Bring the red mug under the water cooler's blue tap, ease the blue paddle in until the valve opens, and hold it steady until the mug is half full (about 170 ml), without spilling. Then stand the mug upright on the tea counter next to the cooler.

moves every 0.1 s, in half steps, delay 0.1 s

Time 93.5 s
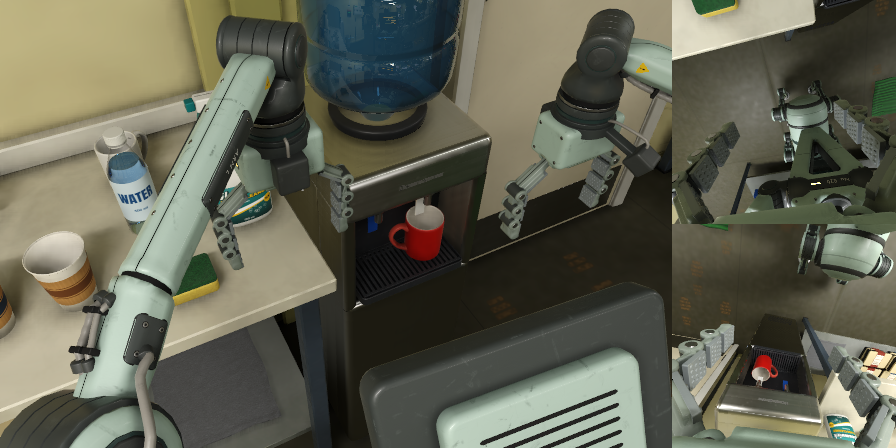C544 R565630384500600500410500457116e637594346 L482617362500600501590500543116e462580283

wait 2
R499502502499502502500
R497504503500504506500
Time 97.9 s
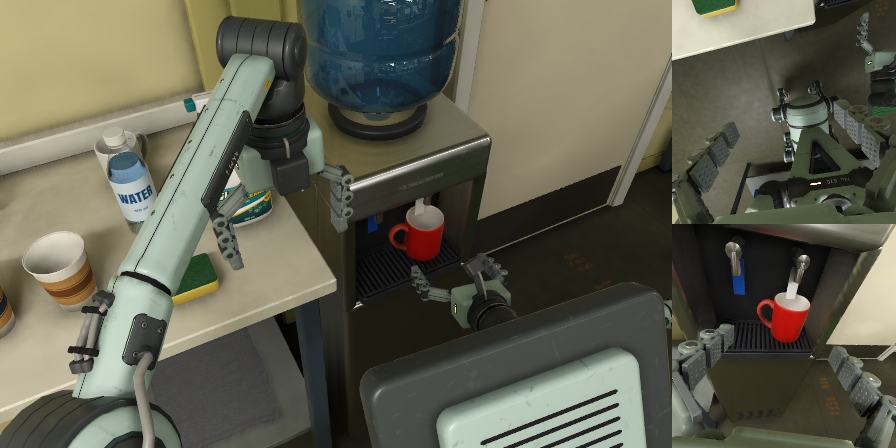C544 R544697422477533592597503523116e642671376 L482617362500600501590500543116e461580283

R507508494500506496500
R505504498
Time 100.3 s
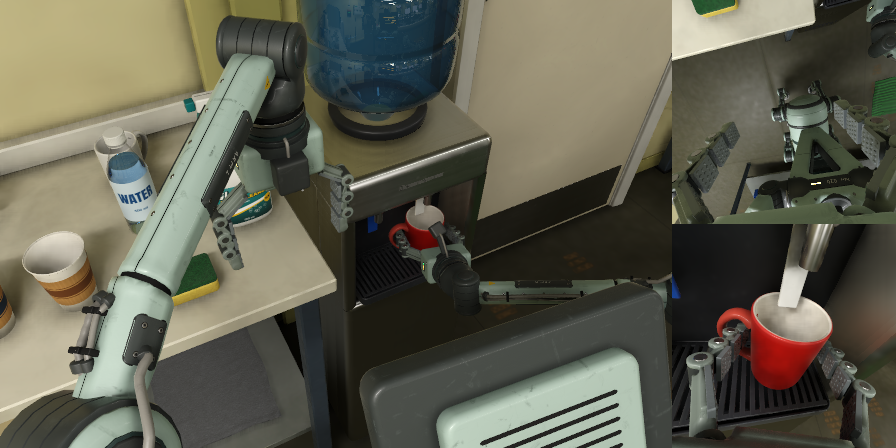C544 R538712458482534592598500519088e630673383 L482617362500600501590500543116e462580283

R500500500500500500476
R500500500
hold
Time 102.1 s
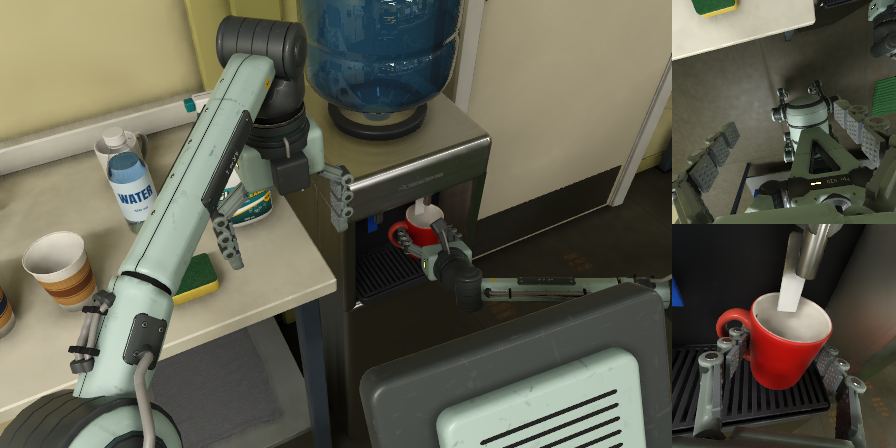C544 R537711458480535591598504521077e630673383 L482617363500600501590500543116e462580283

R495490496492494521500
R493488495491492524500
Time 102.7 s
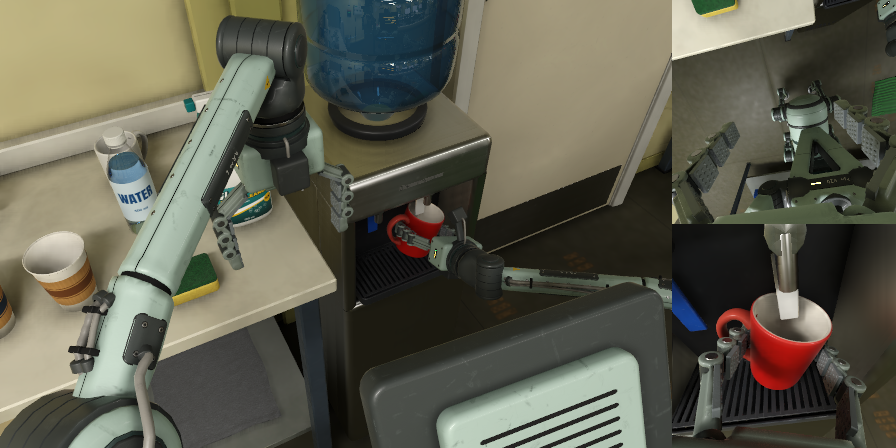C544 R535708457461538584591532527077e638672379 L482617363500600501590500543116e462580283

R495494496488490527500
R493496495486490527500
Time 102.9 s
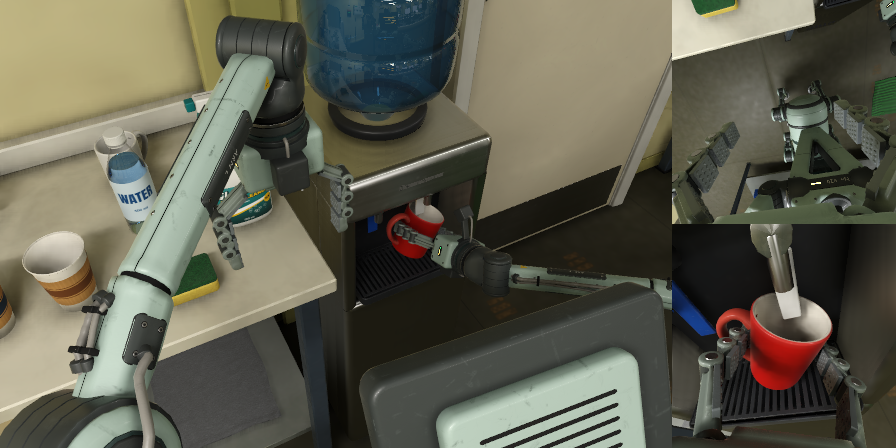C544 R534708456454537581586543529077e640672377 L482617363500600501590500543116e462580283

R494496493487490525500
R492498493488490526500
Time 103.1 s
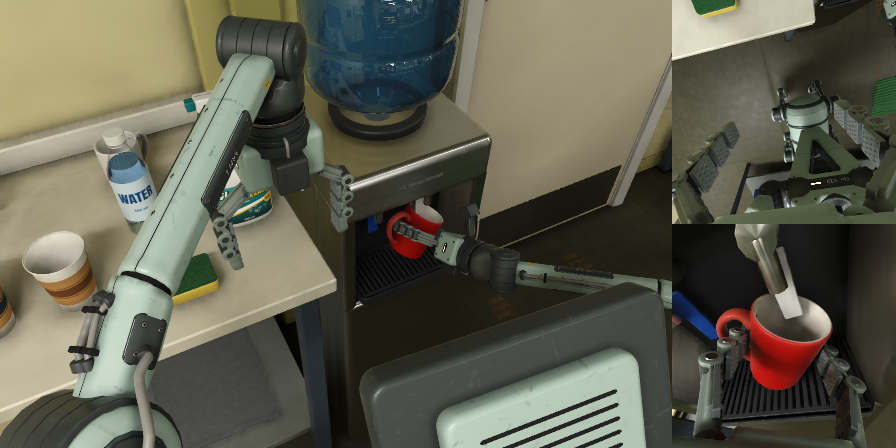C544 R533708456447537577579553529077e642672376 L482617363500600501590500543116e461580283

R490500492489488524500
R489500490490486520500
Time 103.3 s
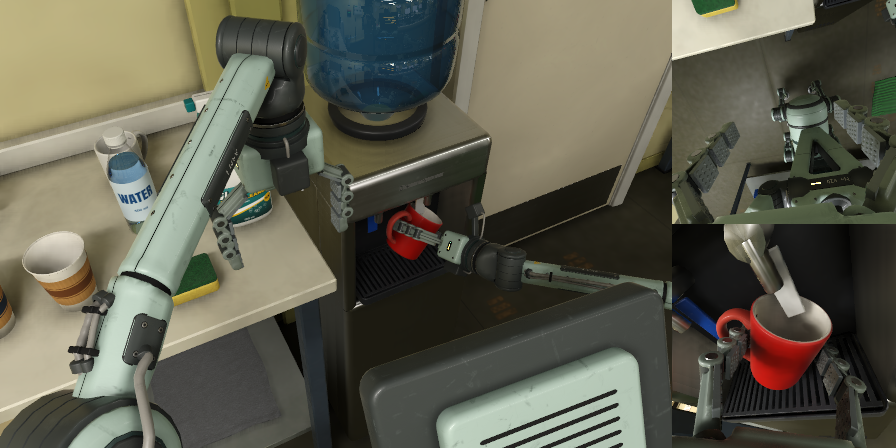C544 R532708455441535573573562530077e644672374 L482617362500600501590500543116e461580283

R485498488493484512500
R483500487496484505500
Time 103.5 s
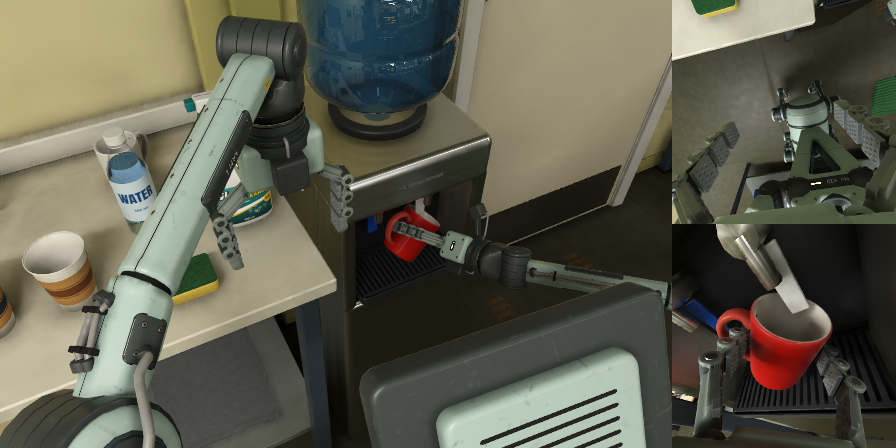C544 R531708454434533568567568532077e645673373 L482617363500600501590500543116e461580283

R482498485496486499500
R485496482497488497500
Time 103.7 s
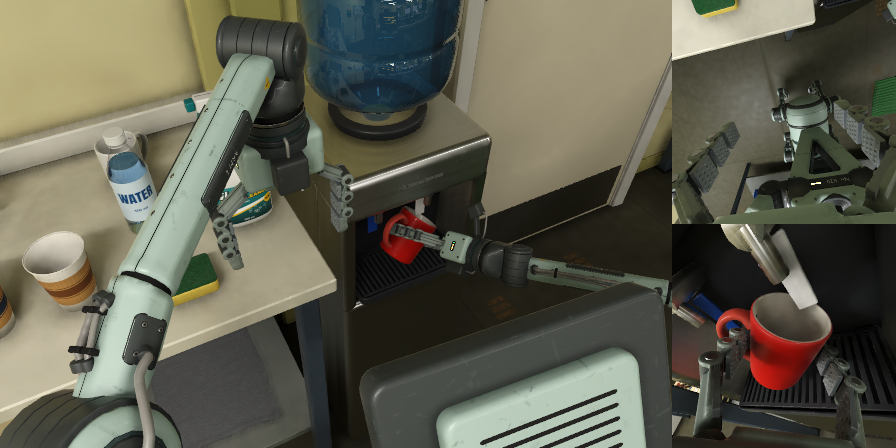C544 R529708452430533563564569535077e645672373 L482617363500600501590500543116e461580283

R491496479498492493500
R494498481500496489500
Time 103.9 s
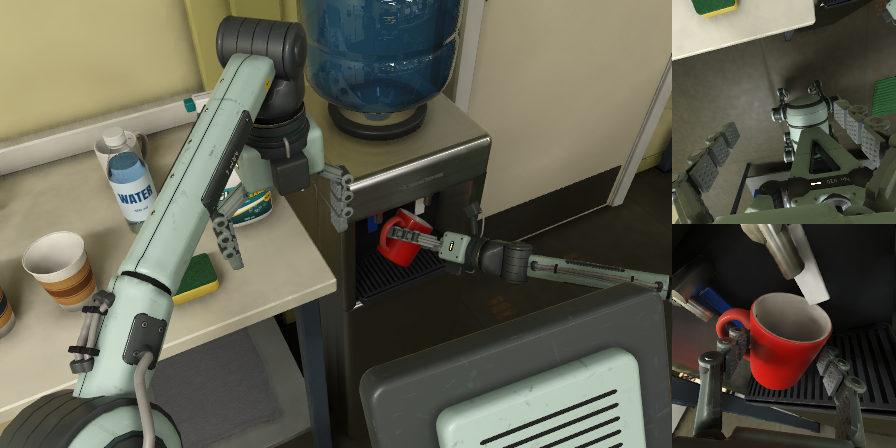C544 R527708450428535560564568536077e645669374 L482617363500600501590500543116e462580283

R496498482504500484500
R495498483508506479500
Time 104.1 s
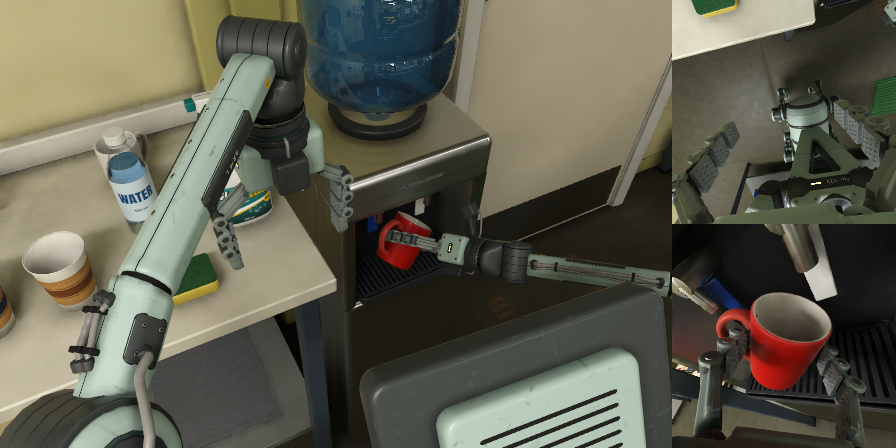C544 R527708448430538560567564537077e645667375 L482617363500600501590500543116e462580283

R495498485513510477500e485492512
R493498489515510476500
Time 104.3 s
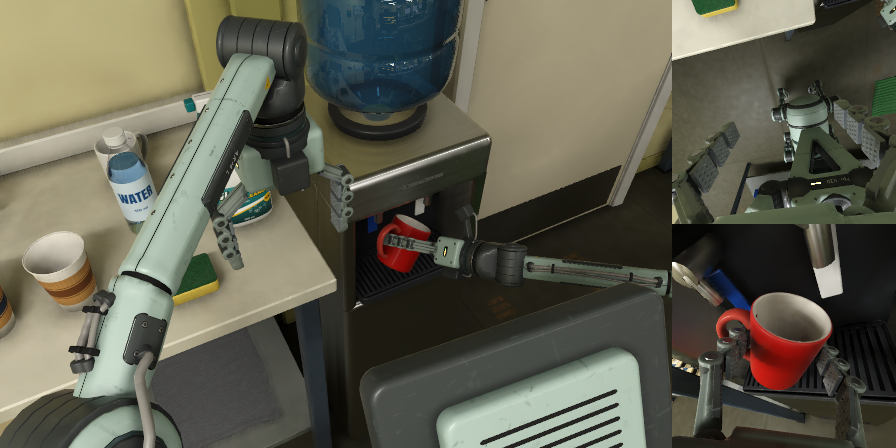C544 R526708446435542563573557537077e644666375 L482617363500600501590500543116e462580283

R493498491517510477500
R492500493517512477500
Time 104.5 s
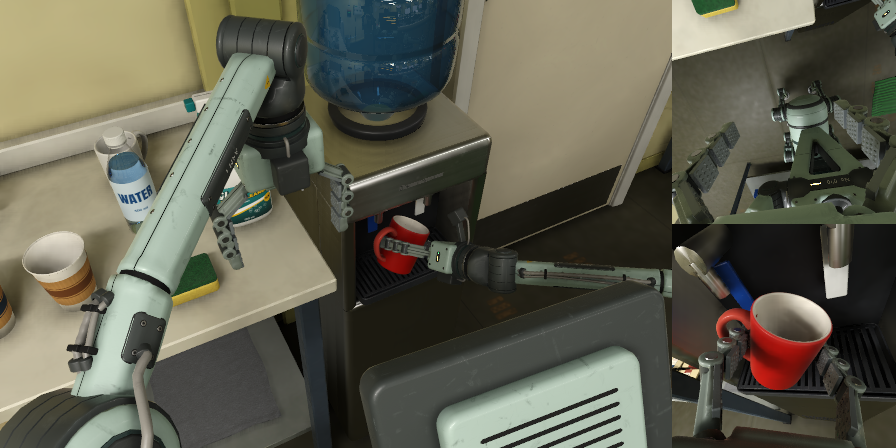C544 R526707445442544568580547538077e642665377 L482617363500600501590500543116e461580283

R489502494517512477500
R488502493517512477500
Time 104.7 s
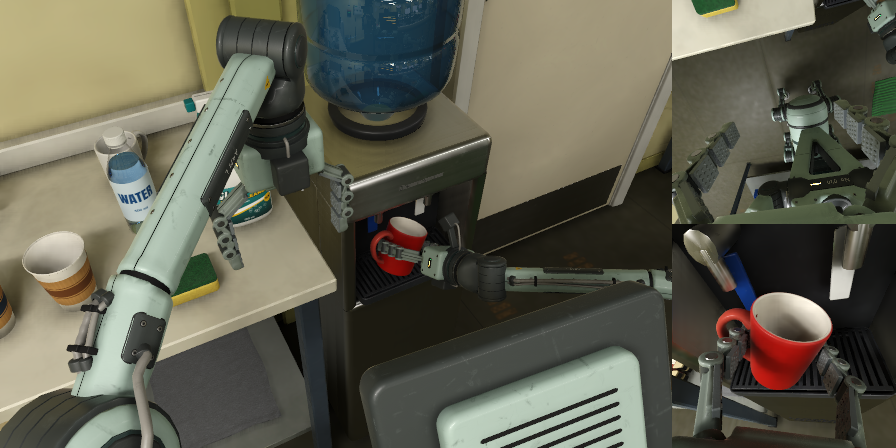C544 R525708445449544574585537537077e638666379 L482617363500600501590500543116e461580283

R488500493518512479500
R488500493518512479500
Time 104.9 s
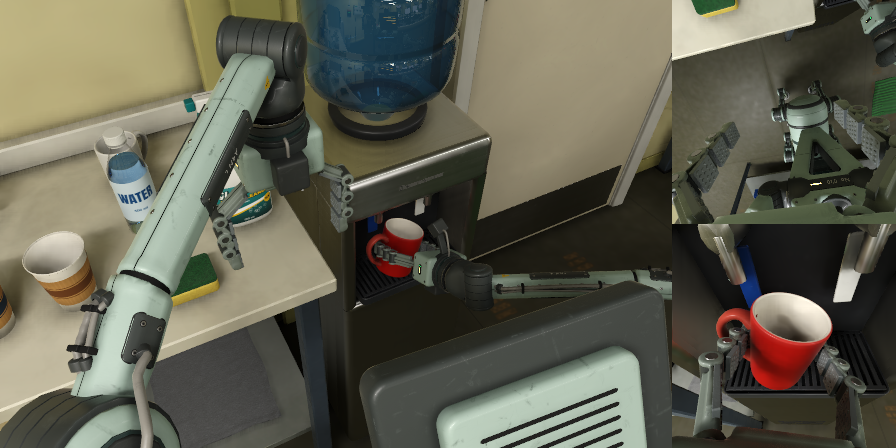C544 R523708444457543579590527535077e634666382 L482617363500600501590500543116e461580283

R488502493518514479500
R489502494518514481500
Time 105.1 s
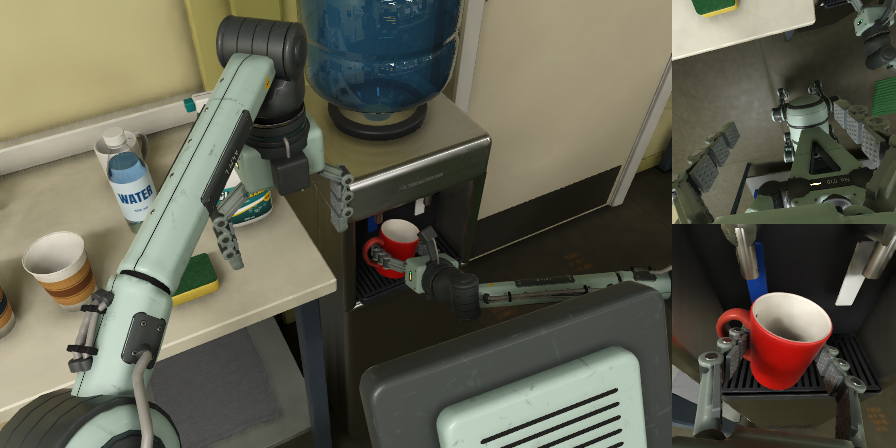C544 R522708443466540585594514530077e626668385 L482617363500600501590500543116e461580283

R491500495515510482500
R493498495512508485500e463496514
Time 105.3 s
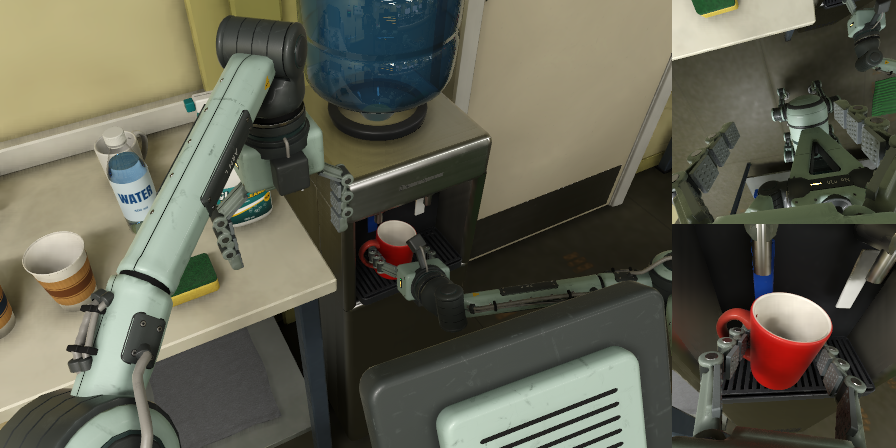C544 R521709443471537588596508528077e623669386 L482617363500600501590500543116e461580283

R492498497508506490500e475498510
R496500499504504495500e485500505
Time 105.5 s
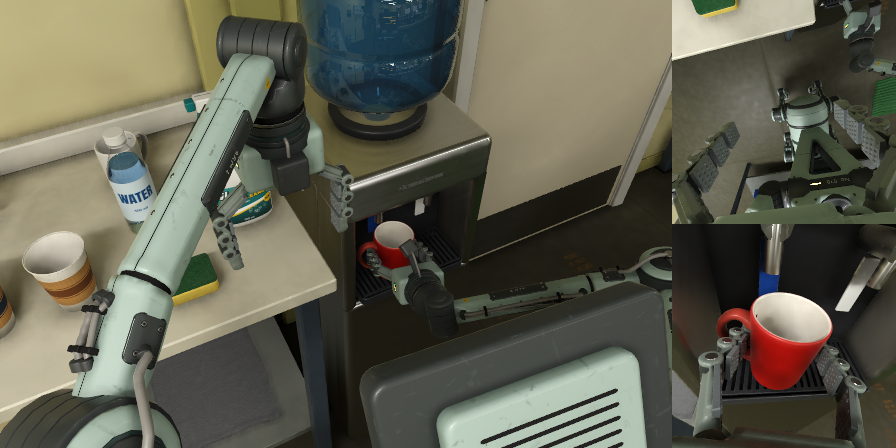C544 R520709442476535590597502525077e619669388 L482617362500600501590500543116e461580283

R500498500503502499500
hold
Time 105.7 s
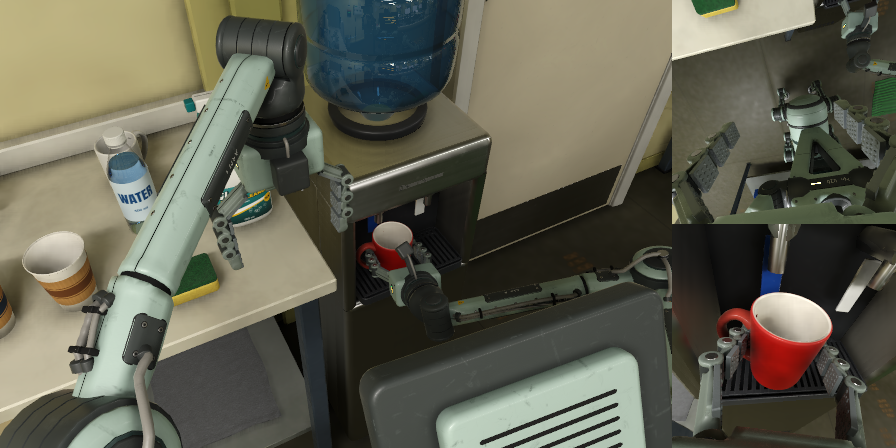C544 R520709442478534591597500524077e617669389 L482617363500600501590500543116e462580283

hold
hold
R497500503
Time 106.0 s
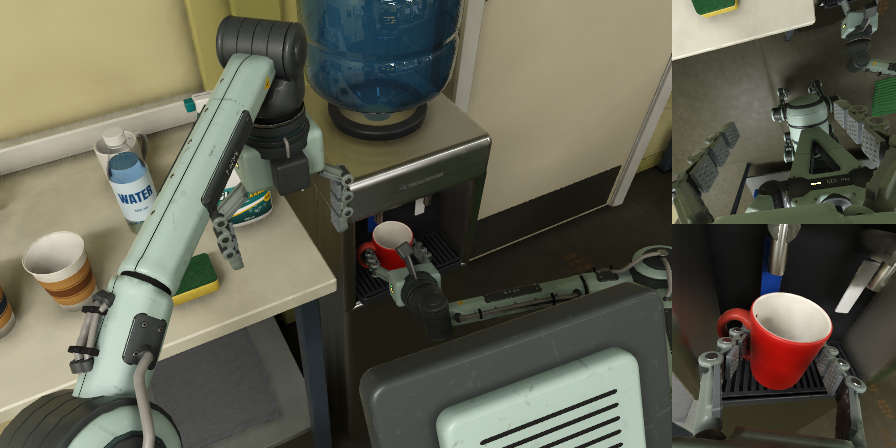C544 R520709442477534591597500524077e617669389 L482617363500600501590500543116e461580283

R495500507
R495500509
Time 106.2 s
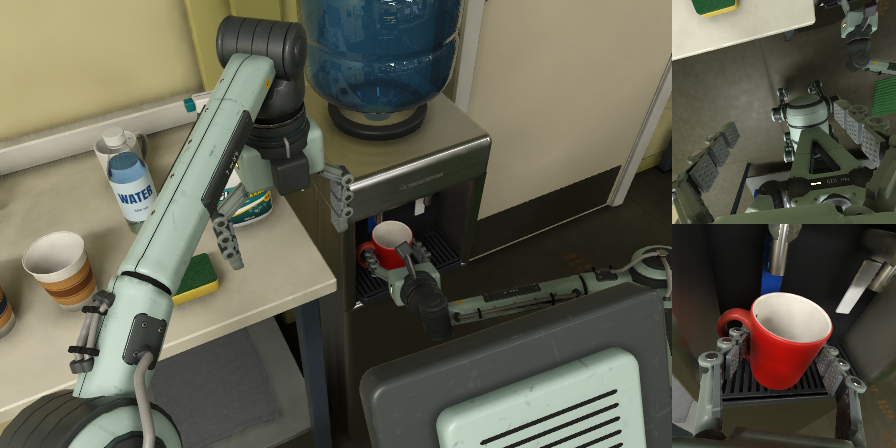C544 R520709443477534591597500524077e616669389 L482617363500600501590500543116e461580283

R494498511
R493498512
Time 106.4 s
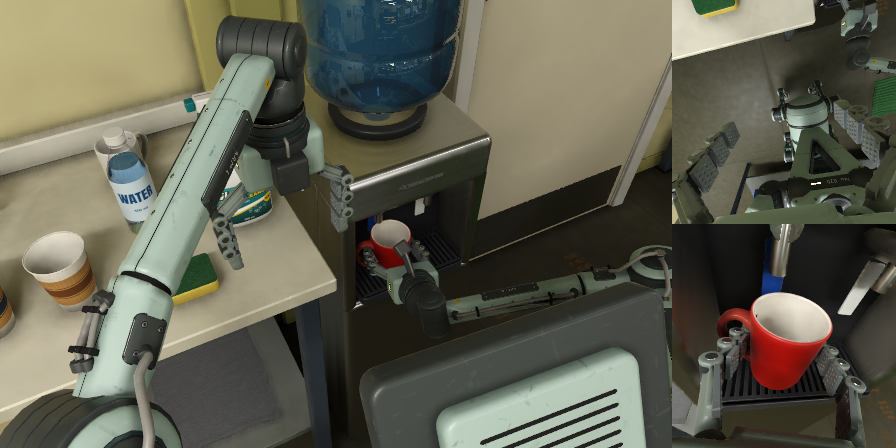C544 R519709444477534591597500524077e616669389 L482617363500600501590500543116e461580283

R493498514
R494498511
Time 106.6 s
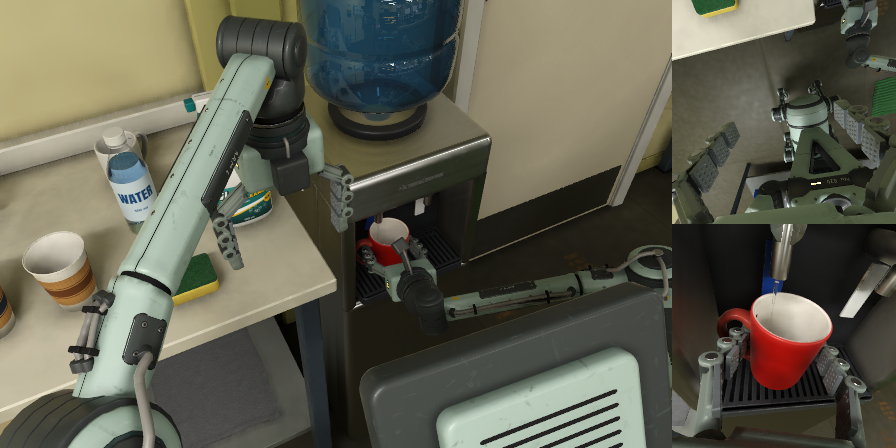C544 R518709445477534591597500524077e615669389 L482617363500600501590500543116e461580283

R497498509
hold
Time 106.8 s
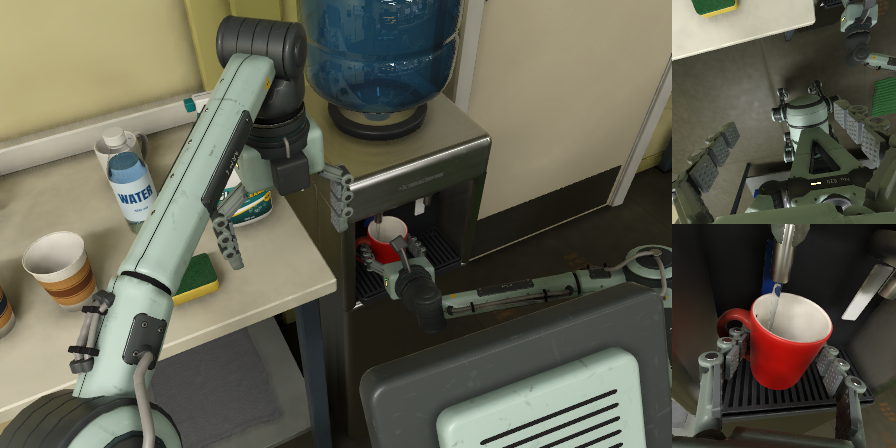C544 R518709447477534591597500524077e614669389 L482617363500600501590500543116e461580283

hold
hold
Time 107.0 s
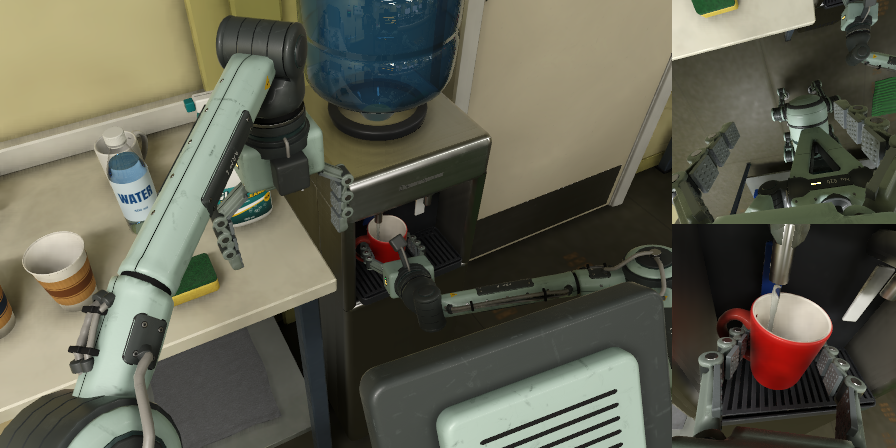C544 R518709447477534591597500524077e614669389 L482617363500600501590500543116e461580283

hold
R498496499
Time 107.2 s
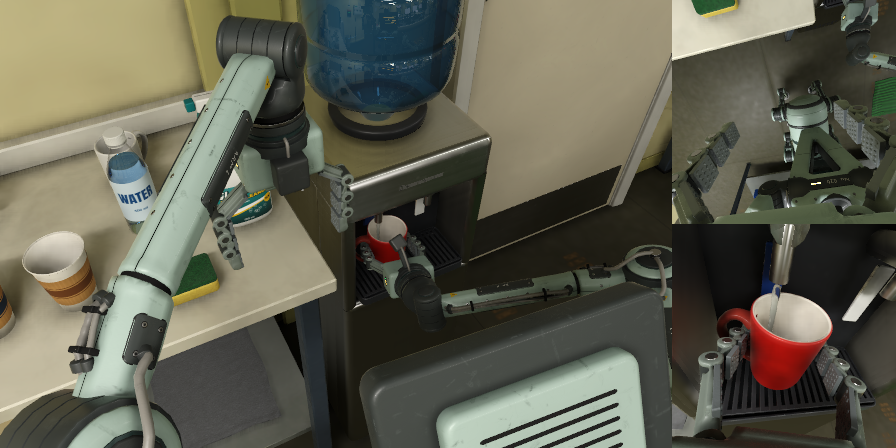C544 R518709447477534591597500524077e614669389 L482617363500600501590500543116e461580283

hold
hold
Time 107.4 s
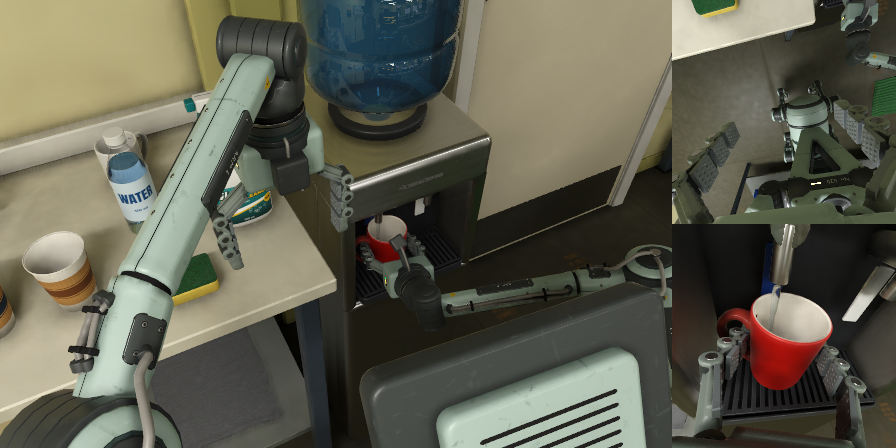C544 R517709447477534591597500524077e614669389 L482617363500600501590500543116e461580283

R500498500
hold
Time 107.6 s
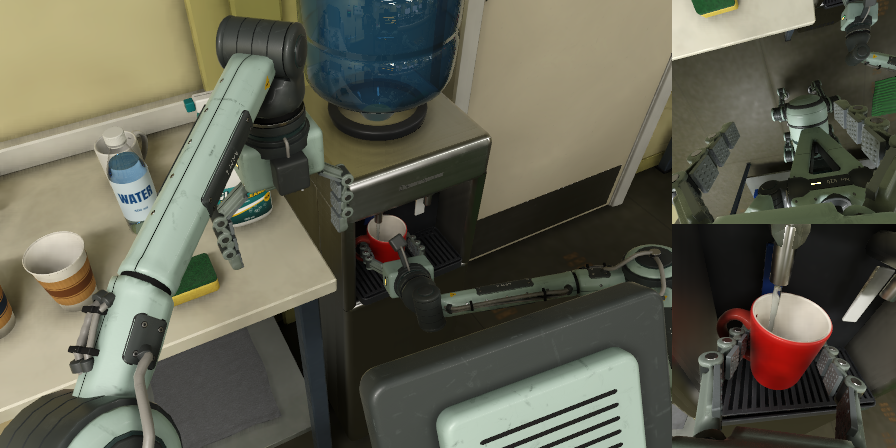C544 R517709447477534591597500524077e614669389 L482617363500600501590500543116e461580283

hold
hold
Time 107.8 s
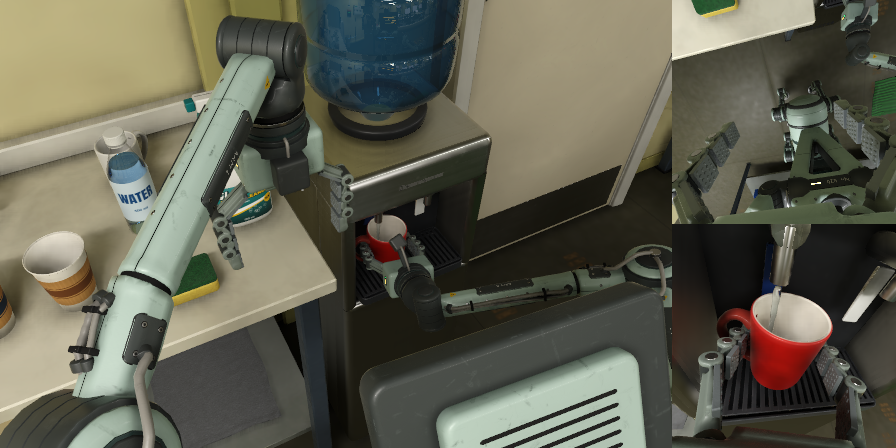C544 R517709447477534591597500524077e614669389 L482617363500600501590500543116e461580283

hold
hold
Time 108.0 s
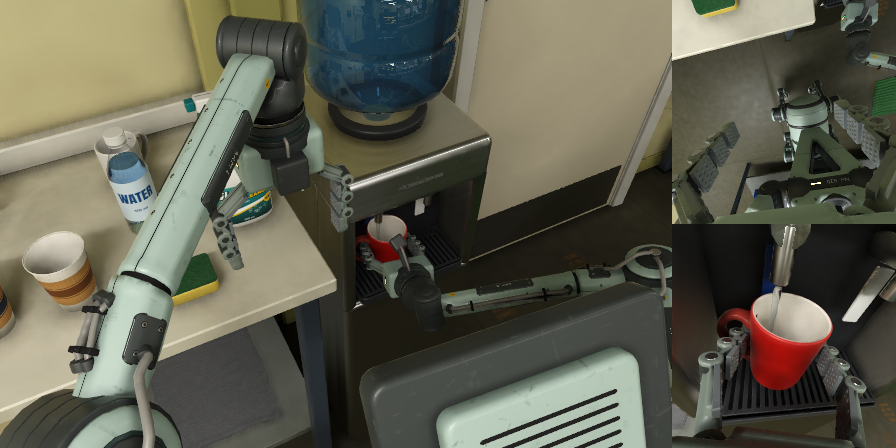C544 R517709447477534591597500524077e614669389 L482617363500600501590500543116e461580283

hold
hold
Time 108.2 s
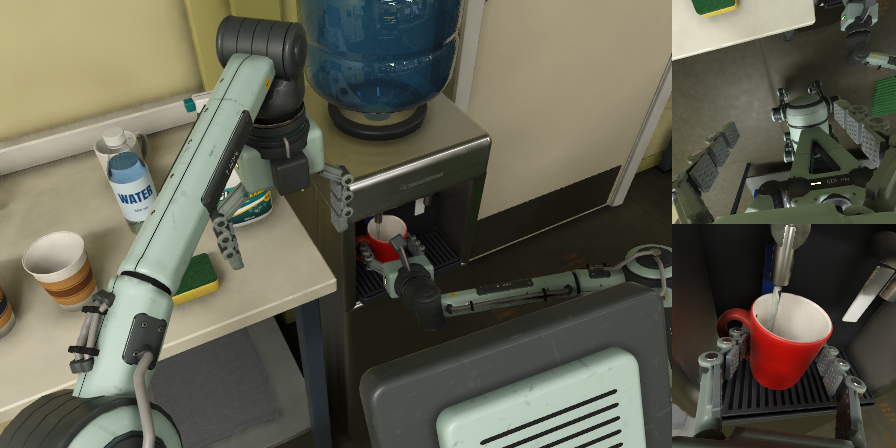C544 R517709447477534591597500524077e614669389 L482617363500600501590500543116e461580283

hold
hold
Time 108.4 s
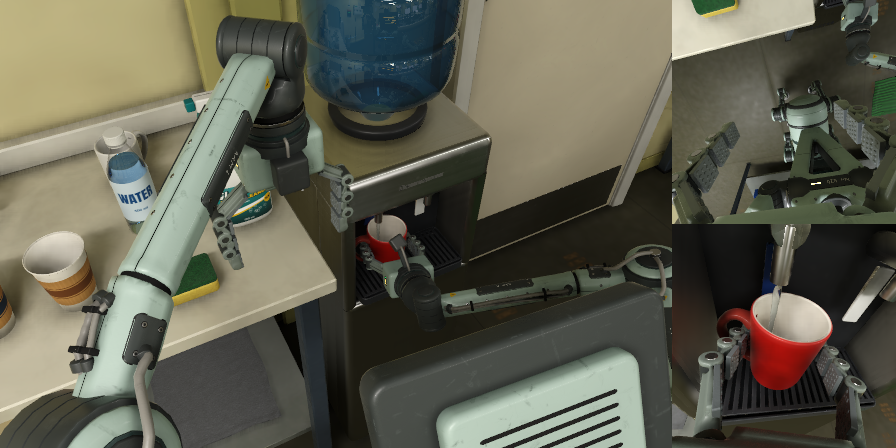C544 R517709447477534591597500524077e614669389 L482617363500600501590500543116e461580283

hold
hold
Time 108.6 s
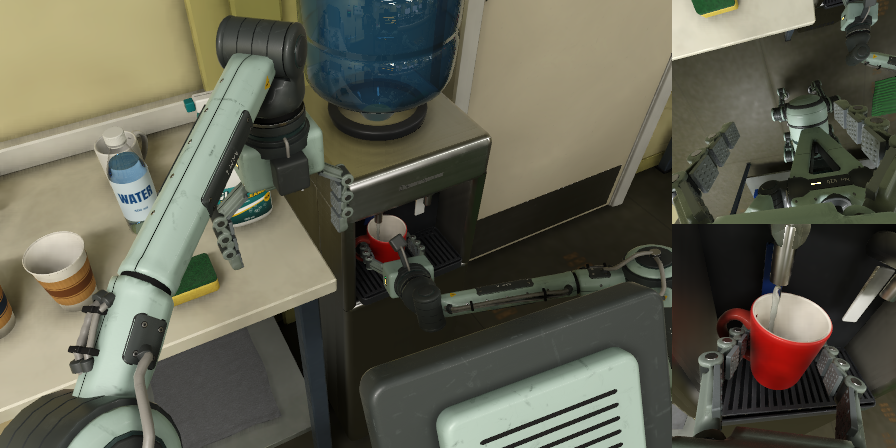C544 R517709447477534591597500524077e614669389 L482617363500600501590500543116e461580283

hold
hold
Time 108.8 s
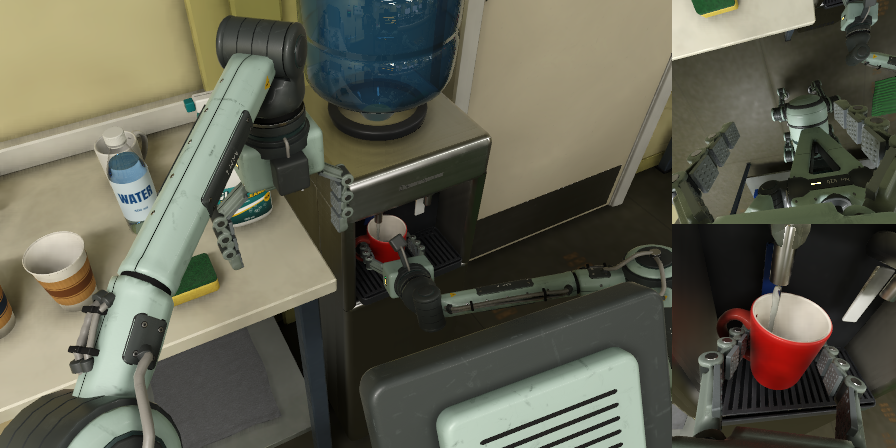C544 R517709447477534591597500524077e614669389 L482617363500600501590500543116e461580283

hold
hold
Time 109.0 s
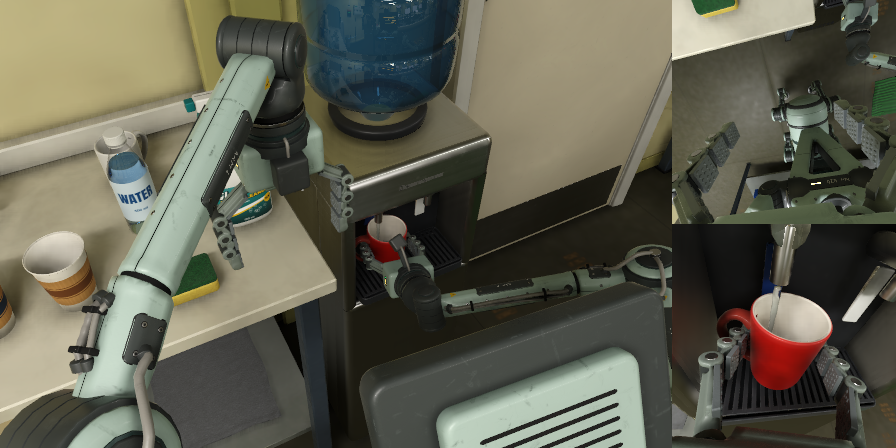C544 R517709447477534591597500524077e614669389 L482617363500600501590500543116e461580283

hold
hold
